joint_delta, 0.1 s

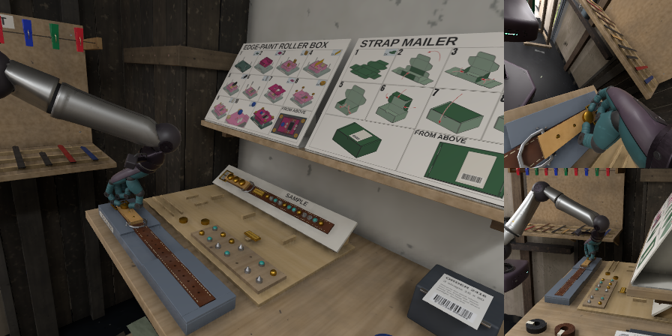R joints -35 39 -46 85 -127 -96 39, 486 131 35, 0 0 -100, -53 85 0, 12, tips 17 27 106, 18 66 108, 7 43 67, -10 41 60, -22 39 54. Torso joints 566. Base. Camera 207 -605 402, 69 66 -30, 71 -70 8

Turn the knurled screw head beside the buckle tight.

R508548556392353392277499t500500500i500500500m500500504r500499503l501500503
